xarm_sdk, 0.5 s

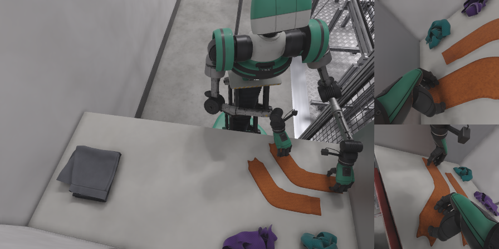R 394 87 870, 0 1 -100, 94 35 0, 44, tips 15 18 124, 21 76 125, 4 76 125, -13 77 121, -27 79 109. L 588 280 864, -1 0 -100, -99 11 1, 48, tips 15 -16 124, 21 -78 126, 4 -78 125, -13 -79 122, -28 -81 109. Base. Camera 818 -356 1950, -49 -4 -87, 5 100 -8
right.set_servo_cartesian([393.6, 86.8, 870.1, 179.9, -0.8, 110.7])
right.set_gripper_position(387)
right.move_thumb(14.8, 17.6, 124.3)
right.move_index(20.6, 76.5, 125.3)
right.move_middle(4.0, 76.2, 125.2)
right.move_ring(-12.6, 76.7, 121.5)
right.move_little(-27.1, 78.8, 109.5)
left.set_servo_cartesian([587.7, 280.0, 864.3, 179.4, 0.0, -96.2])
left.set_gripper_position(421)
left.move_thumb(15.0, -15.8, 124.4)
left.move_index(20.8, -78.2, 125.6)
left.move_middle(3.6, -78.5, 125.1)
left.move_ring(-12.6, -79.5, 121.9)
left.move_little(-27.8, -81.1, 109.3)
base.move(0.0, 0.0, 0.0)

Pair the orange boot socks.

right.set_servo_cartesian([393.1, 86.9, 863.9, 179.9, -0.8, 110.7])
right.set_gripper_position(386)
right.move_thumb(14.9, 17.2, 124.4)
right.move_index(20.6, 75.7, 125.5)
right.move_ring(-12.7, 76.6, 121.4)
right.move_little(-27.0, 78.7, 109.5)
left.set_servo_cartesian([588.2, 280.2, 858.0, 179.4, 0.0, -96.2])
left.set_gripper_position(424)
left.move_thumb(15.1, -15.5, 124.5)
left.move_index(20.8, -78.9, 125.6)
left.move_middle(3.6, -78.6, 125.1)
left.move_ring(-12.7, -80.1, 121.9)
left.move_little(-27.8, -81.8, 109.4)
base.move(0.0, 0.2, 0.0)
